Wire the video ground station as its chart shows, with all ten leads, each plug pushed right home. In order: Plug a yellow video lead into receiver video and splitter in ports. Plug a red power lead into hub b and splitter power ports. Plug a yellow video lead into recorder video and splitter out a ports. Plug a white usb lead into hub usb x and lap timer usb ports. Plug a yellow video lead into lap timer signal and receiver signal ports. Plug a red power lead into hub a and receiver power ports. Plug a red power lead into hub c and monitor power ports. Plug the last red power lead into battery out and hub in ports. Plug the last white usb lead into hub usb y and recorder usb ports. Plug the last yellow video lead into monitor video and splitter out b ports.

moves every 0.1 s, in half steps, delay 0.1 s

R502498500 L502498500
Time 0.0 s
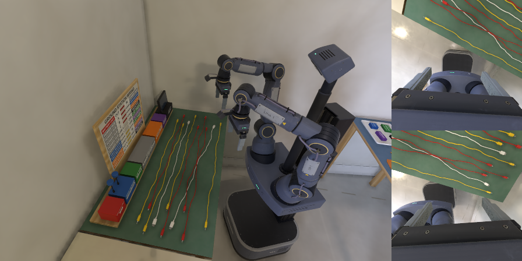C540 R541660502500600500479500598110e613620524 L549657420500600500479500598110e615619384

B503500495
B512499483
B524498467
L496502500 B535497452
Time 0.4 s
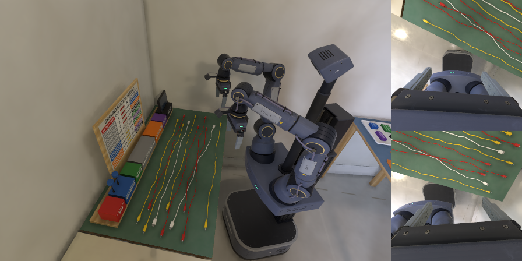C540 R540660505500600500482500598110e613620524 L545656423500600500482500598110e612619384

B542496442
B545495437
B546495434
B545496436
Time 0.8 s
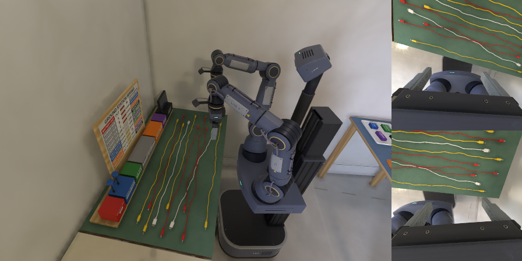C540 R532660521500600500500500600110e608620526 L522657438500600500500500600110e583619388

B540496444
B532497455
B521498470
B510499486
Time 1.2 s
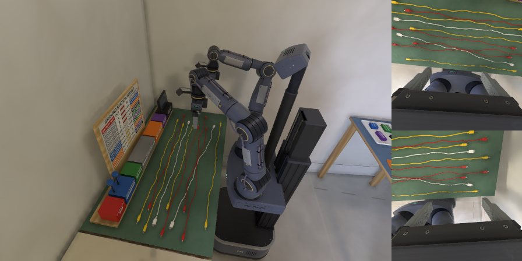C540 R528661535501600500516500599110e604620529 L506657456500600499516501599110e557619397

hold
hold
hold
R498500498
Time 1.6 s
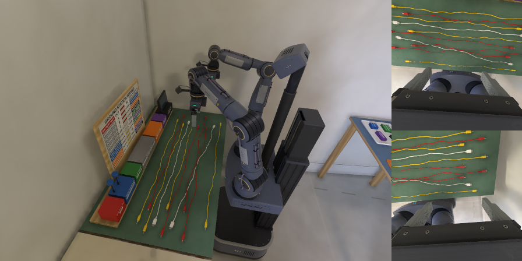C540 R529660536500600500517500599110e604620529 L506657457500600500517500599110e553619398

L500500498
hold
hold
hold
R484514498502500504500 L485514490502500504500
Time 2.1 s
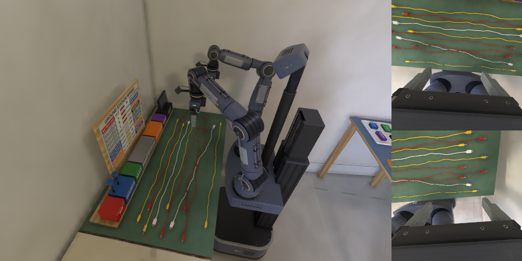C540 R528660536500600500517500599110e604620529 L505657457500600500517500599110e553619398

R466530497501500508460 L468532483501500508460
R448546495501500512460 L452550475501500510460
R434556496503500514460 L439562470503500514460
R428562495502500516460 L433566467504500517460
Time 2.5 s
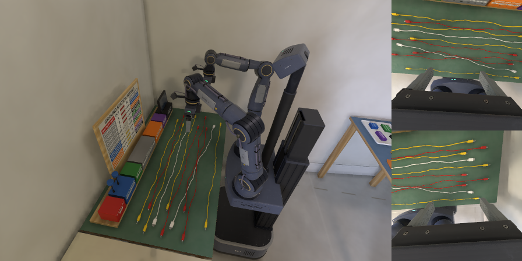C540 R519668536494600501517500599094e601620530 L497665453494600500517501599095e553619396

R428564493502500516460 L433566467504500517460
R428564495504500517460 L433566465502500516460
R426562495504500518460 L433566465502500518460
R426564497502500518468 L431566467502500518460
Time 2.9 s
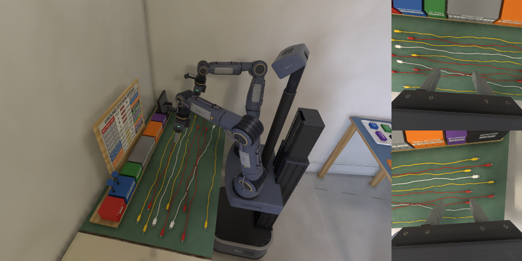C540 R503683535483598503517500599048e593621533 L481680446482598503517500599066e552620393

R426562497502500518500 L433564467502500516465
R426562497502502518500 L433564467504500517500
R426564495504500518500 L431568467504500517500
R428564495504500517500 L433566467502500516500
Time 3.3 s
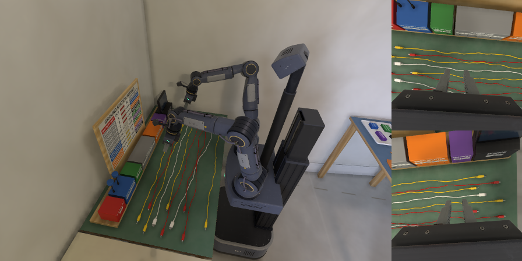C540 R486697534470595505517500598024e582623537 L466695439470595505517500599024e548621393

R426564495502500516500 L433566467502500518500
R428560497502500518500 L433562469504500518500
R428560495502500518500 L433564467504500517500
R438552496502500516500 L440556472503500514500
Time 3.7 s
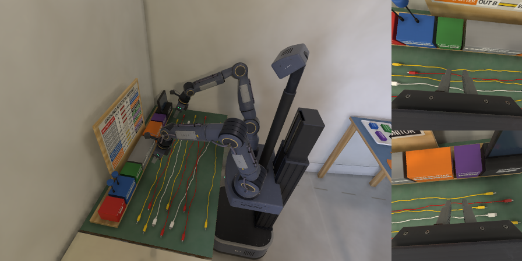C540 R470711533459591507517500599024e568628539 L451710432459591507517500598024e540624394

R448544497503500512500 L450548477503500512500
R462532498503500510500 L464534482501500510500
R474520499501500508500 L477522488501500508500
R488508501 L491510493
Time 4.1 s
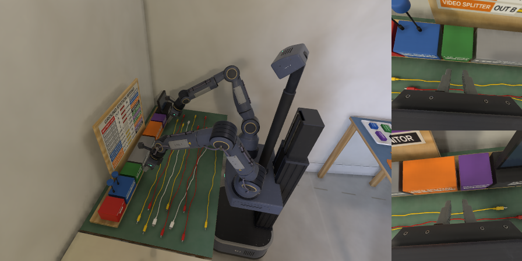C540 R460720533452587508517500599024e557632539 L441720427452587508518500598024e532628395

hold
hold
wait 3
R502496498 L502496500
hold
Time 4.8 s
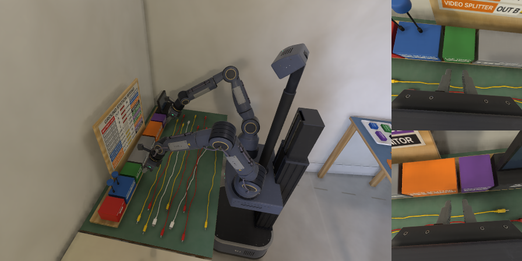C540 R458721533451587508517500599024e556633539 L440721427451587509517500598024e531629395

hold
hold
R505502507500508500500 L501502488500492500500
R507504515500518500500 L500504476500482498500
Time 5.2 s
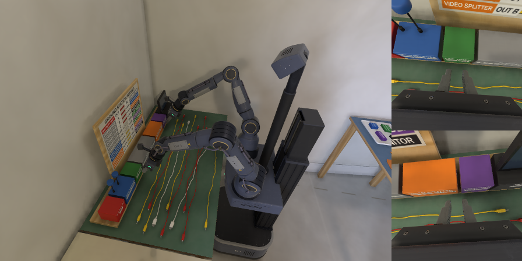C540 R458721533451587508517500599024e556633539 L440720427451587509517500598024e531629395

R508506521500526500500 L501506466500474498500
R510508525498530500500e493500493 L500508458500468498500
R513508529498532498500 L500510454502466498500
R513510529498534498496 L498510454502466500496
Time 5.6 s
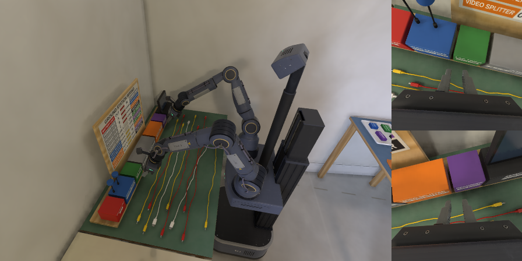C540 R460722537453587516535501594024e555632536 L440722420451587500499499600024e531629398

R511510527498534500500 L501510452500464500500
R511510529498534500500 L500510454500464498500
R513510529498534498500 L500510454500464498500
R513510527500534498500 L500510454502466498500
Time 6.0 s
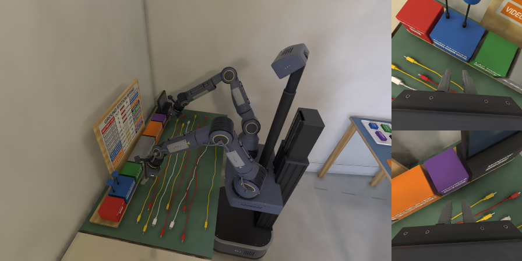C540 R462725544460588526558502582020e553632534 L439725410453588488472499596024e530629402

R513508527500534498500 L502508456502466498500
R513508529498534498500 L503510452500464498500
R513510527498534500500 L502510454500464498500
R513510527498534500500 L502510454500466498500
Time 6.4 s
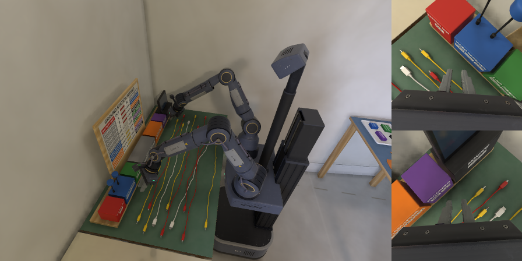C540 R465727550469589535577502564020e550633531 L439727400460589477448498585020e528631406

R514510525498534498500 L502508454500466498500
R513508527498534498500 L502508454502464498500
R513510527500534498500 L502510456502464498500
R514508525500534500500 L502510456500466498500
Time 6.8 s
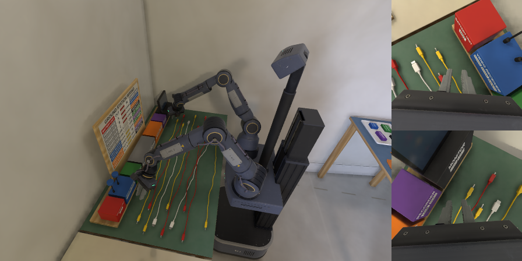C540 R467730556480589540591501541020e546635530 L439729389469589468426498568020e524634408

R514510525498534500500 L502510456500466498500
R516510526498534500500 L502510456500466498500
R515510528498534498500 L502510456502464498500
R514510523498532498500 L504510456502466500500
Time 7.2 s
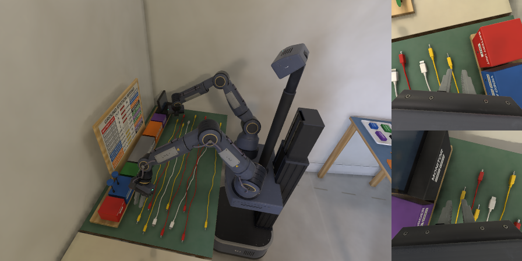C540 R470732562492590543599501516020e542638529 L439732380479590462411499546020e519638409

R510514519498528500500 L505514466500470500500
R511520515500526500500 L504520476500474498500
R507522509500518500500 L501522486500482498500
R504520502500512500500 L503520492500488500500
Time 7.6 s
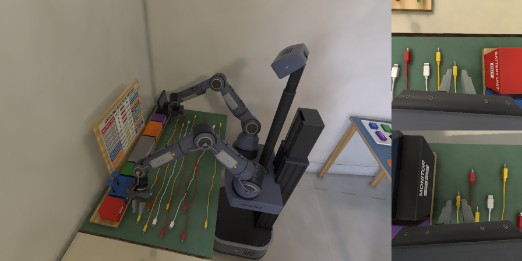C540 R472736567502590543600501494020e538642530 L440736372490591459403500524020e513643408

R502510500500506500500 L504512498500494500500
hold
hold
R502498500
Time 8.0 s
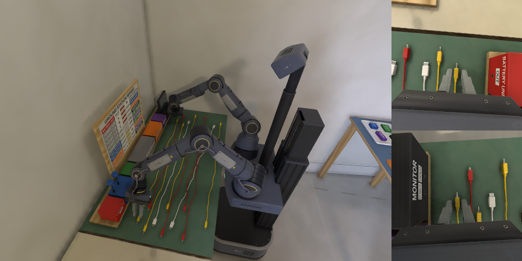C540 R473739567505591542599500488020e536644529 L440739371492591458402500518020e511646409

R502502500500500500500 L502500500
R504516504500502500500 L502514498
R505530507500504500500e487520511 L504530498500498500500
R504532504 L502534500
R502528502 L502526500
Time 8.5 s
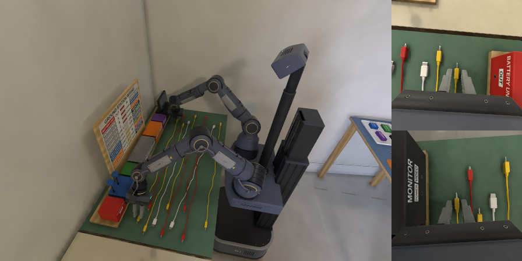C540 R473742568506591542599500487020e535646530 L440742371493591458402500518020e510647409

R502514500 L502514500
hold
hold
R502498498500500500480 L502498500500500500480
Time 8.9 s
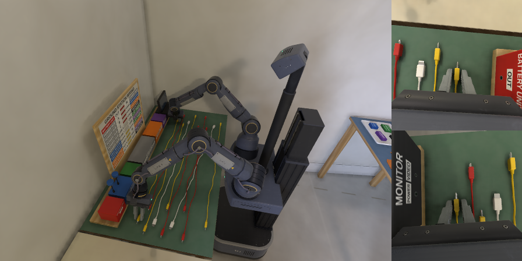C540 R473746568506591542599500487020e533648531 L440746371493591458402500518020e509649409

hold
hold
R500498500
hold
hold
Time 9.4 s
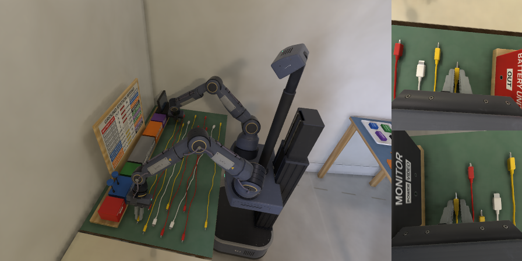C540 R473746568506591542599500487010e533648531 L440746371493591458402500518010e509649409

hold
hold
R501476494500494500500 L501474506500506502500
R500452484500486500500 L503450514500514502500
R495442469500476500500 L504444522500526500500
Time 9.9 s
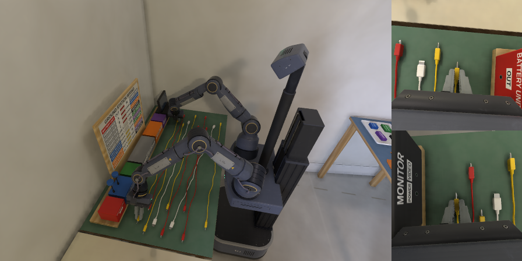C540 R473744568505591542599500488009e534647531 L440744372492591458402500519010e510648409

R492454459500470500500 L504456524500532498500
R489472449500466500500 L501472528500536500500
R489486445500464500500 L501486530500538500500
R487492445500462500500 L503494528500538500500
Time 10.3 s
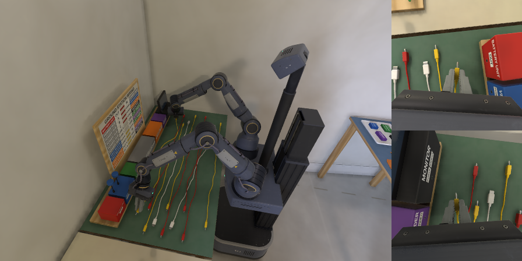C540 R471735559496591542600500510009e540640528 L441735377483591461409500541010e517640408

R490494443500462500500 L503494528500538500500
R490494443500464500500 L503494530500536500500
R489494445498464500500 L503492528502536500500
R489494445498464500500 L503494528502536500500
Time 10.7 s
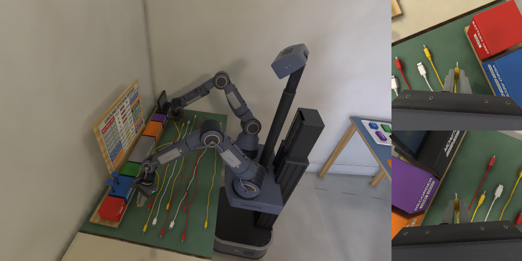C540 R468734546484590540593500538009e543636526 L441734384473591468424500565010e522635406

R492494443500464502500 L503494528500536500500
R490494443500464502500 L503494530500538500500
R490494443500464500500 L503492530500538500500
R489494445500464500500 L503492528500536502500
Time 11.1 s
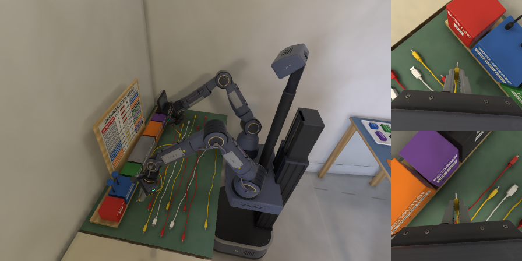C540 R466733534473591533578500562009e545634525 L441733391465591477446500584010e525632401

R490492443500462500500e501500506 L505494531500538500500
R492492441500464500500 L505494531502538500500
R492494443498464500500 L505494529502536500500
R490494441498462500500 L505494529500536500500
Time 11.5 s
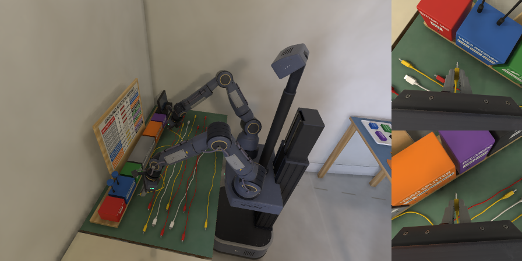C540 R463731521466591525558500581009e546634525 L442731397460591488472500596010e528631396

R492494443500464500500 L505494531500538500500
R492494441500464502500 L505492533500538500500
R490498443500464502500 L503496530500536500500
R480514458500472500500 L493512527502530500500
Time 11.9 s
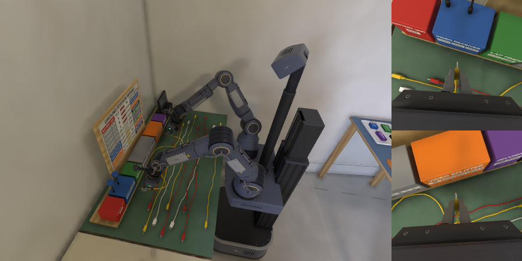C540 R461730508460591514533500594009e545634525 L442730404458591500501500600010e529631390

R470528473500480500500 L480528522502522500500
R471532487500488500500 L474532516
R480524498 L479524508500502502500
R492514503 L490514503
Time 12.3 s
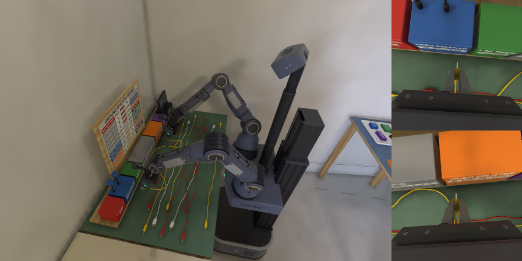C540 R455735501459591507517500598009e539639524 L439735409459591508517499599010e524635387

hold
L502498500500500500500
hold
R500498500
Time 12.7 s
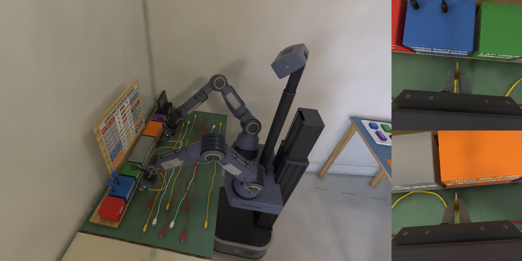C540 R454737502458591507517500599009e538640524 L437737409458591508517500598010e522637388

R494498503 L496498500
R489498505 L490496501
R487498505 L486498503
R486498503 L486498503
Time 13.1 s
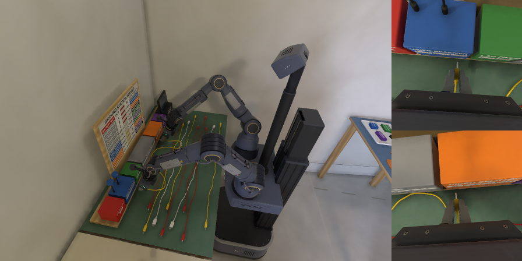C540 R452737502458591507517500598009e537641525 L436737409458591508517500598010e521637388

R484498502 L486498503
R482498504 L483498504
R483498504 L482498504
R480498504 L480496504
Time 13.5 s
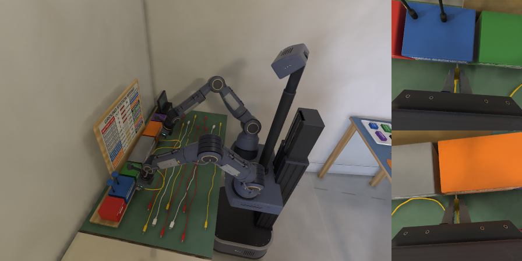C540 R449737503459591507517500598009e535643525 L432737410459591507517500599010e519639389

R480498504 L482496502
R480498504 L480496504
R482498504 L480496504
hold
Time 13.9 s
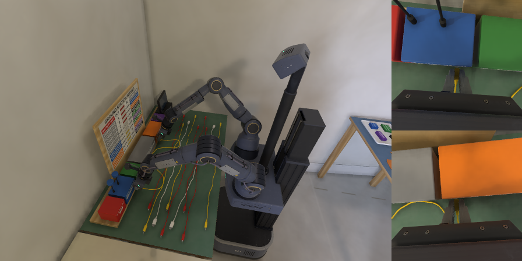C540 R446737503460591507517500598009e533645525 L430737410460591507517500598010e517641389

hold
R494498501 L494496501
R498498502 L498496500
R502498500 L502496500
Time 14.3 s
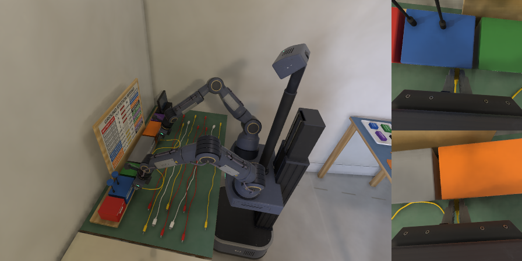C540 R446737503460591507517500599009e533645525 L430737410460591507517500598010e517641389

R502498500500500502511 L502496500500500502511
R502498500 L502496500500500502500
hold
L502496500
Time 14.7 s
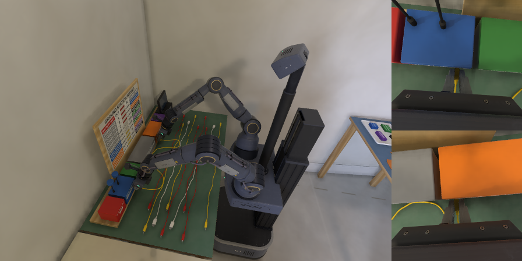C540 R446737503459591507517500598009e534644525 L430737410459591507517500598010e518640389

hold
R504498500
R504494500 L504494500
R510474501 L510476499
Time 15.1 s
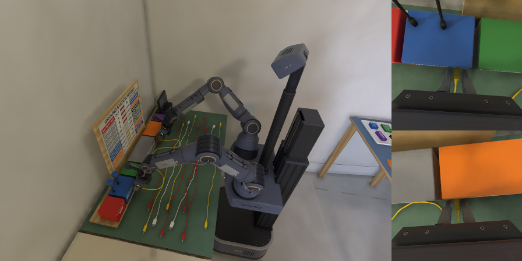C540 R447737503459591507517500599020e534644525 L430737410458591507517500598021e518640389

R518456506500504500500 L517456496500496500500
R526458527500516500500e527478511 L519456490500484500500
R531474551500528500500e527480513 L520472484500472500500
R530490565500534500500 L518490482500466500500
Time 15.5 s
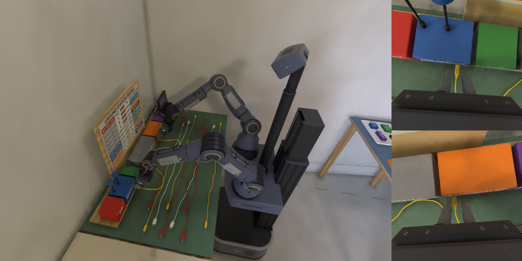C540 R450730506459591510523500597020e538640526 L433730409458591505512500599021e523636389

R529498569500536500500 L516500479500464500500
R529502569500536500500 L514504481500464500500e501496526
R531504569500536500500 L514504481500464500500e499498526
R531504571500536500500 L516504479500462500500e499498530
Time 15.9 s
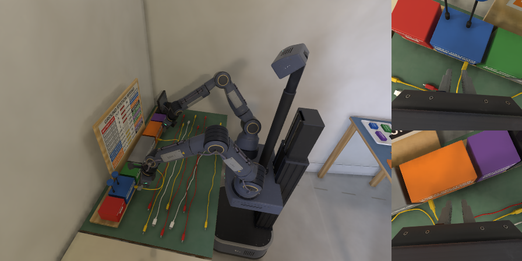C540 R456729520463591520547500588020e543636527 L436729405458591494485500599021e525633395

R531504569500536500500 L516502481498464500500
R531504569500536500500 L516504481498464500500
R530502567502536500500 L516504479500464500500
R532502567502536500500 L516504479500464500500
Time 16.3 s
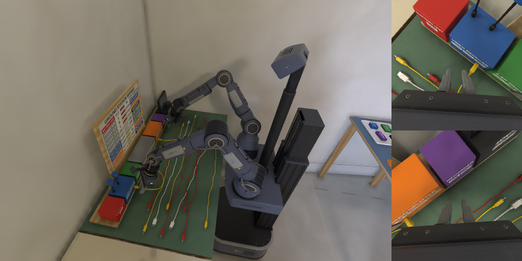C540 R463731536470591529570501571020e546635529 L439731400461590482458500591021e526632402

R532504567500536500500 L518504482500464500500
R531504569500536500500 L518502482500464500500
R531504569500536500500 L518504482500462500500
R532504565500536500500 L516504481500464500500
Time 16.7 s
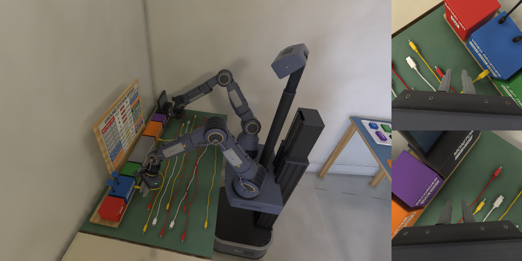C540 R469732552479591537587500549020e547635530 L443732396468591472435500576021e525632407

R534504568500538500500 L518504482500464500500
R532502567500536500500 L518504482500464500500
R532504565500536500500 L518502482500464500500
R532504565502536498500e492516519 L518504482500464500500
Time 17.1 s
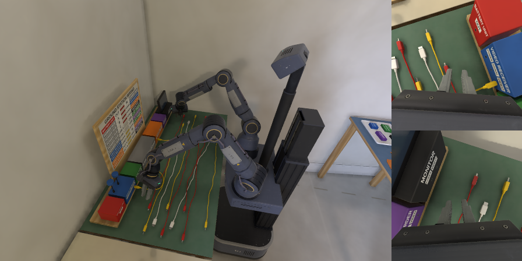C540 R476733566490591541597501523020e547636533 L446733392477591464416500554021e524634412

R530504561500534500500 L518504482500464500500
R527508551500532500500 L515510485500468498500
R520514538500526500500 L511516489500474498500
R512520521500520500500 L507522493500480500500
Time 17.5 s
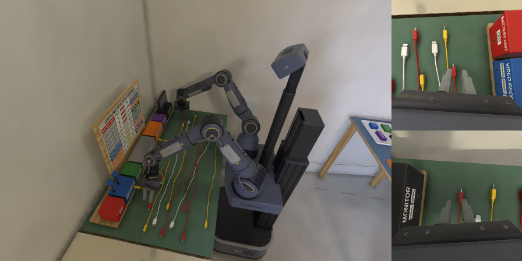C540 R482734580501591542600500497020e545639537 L449734388487591460405500530021e522636415

R507520509502514500500 L504520496500486502500
R504512502 L504512498500492500500
R502502500500502500500
hold
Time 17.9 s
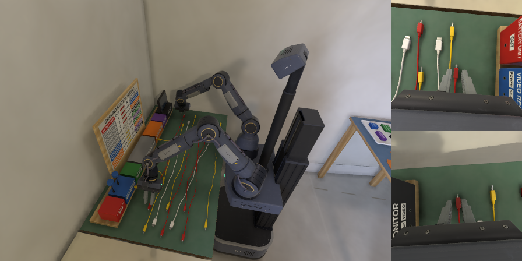C540 R484739583506591542599500486020e543642537 L450738387492591458402500519021e519639417

hold
R506516501500502500500 L502516498
R508532501500504500500 L502532496500498500500
R506534501 L502534498
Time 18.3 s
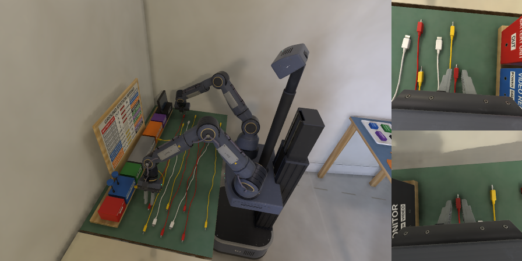C540 R484740583507591542599500485020e542643538 L450740387492591459402500519021e518640417

R502526500 L502526500
R502514500 L502514500
hold
R502498498
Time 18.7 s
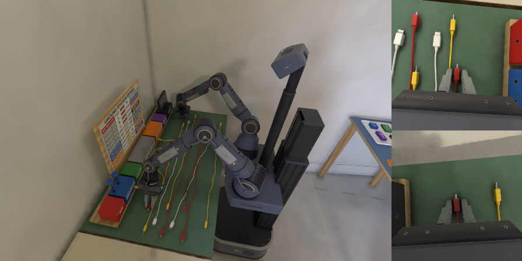C540 R485746584507591542599500484020e539645538 L450745387493591458402500518021e516643418

R502498498500500500479 L502504498500500500479
hold
hold
hold
L500502500502500502500
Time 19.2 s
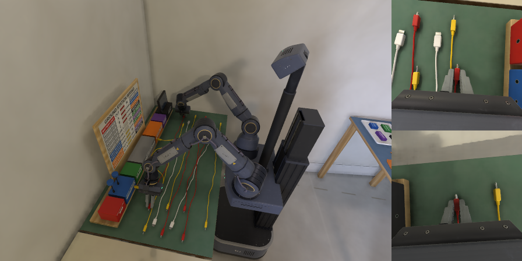C540 R485746584507591541599500484011e540645538 L451745387493590458402501518012e516643419

hold
hold
hold
R499474492500494500500 L499478506500506502500
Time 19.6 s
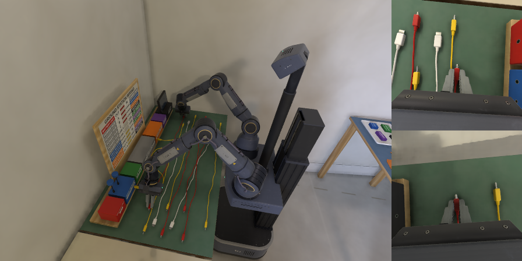C540 R485746584507591541599500484010e540645538 L451745387493591458402501518011e516643418

R496450483500486500500 L500454516500514502500
R491444467500476502500 L502446536500524500500
R487454452500468500500 L505454555500532500500
R483474446502466500500 L504472567500536500500
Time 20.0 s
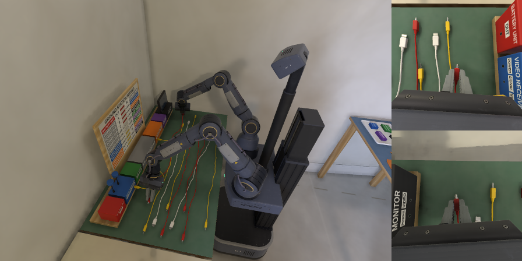C540 R483737578501591542600500497010e544640536 L451737393487591460405500531011e521638418

R478486440500464500500 L503486577500538500500
R478492438500462500500 L502494579500538500500
R480494438500462500500 L503494577500538500500
R478494436500462500500 L503492577502538500500
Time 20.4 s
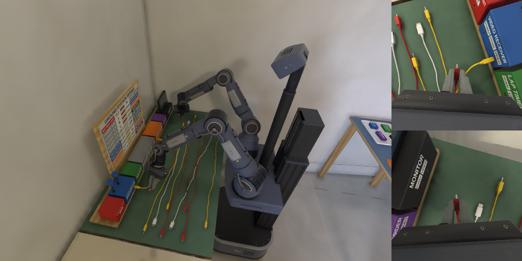C540 R478734566489591541597500525010e548635533 L451734410476590465418500557011e527633421

R478494438500462500500 L505492577502536500500
R480494438498464500500e506496501 L505494577500536500500
R480494438498464500500e506496501 L504494579500538500500
R480494436500462500500e502498496 L504494579500538500500
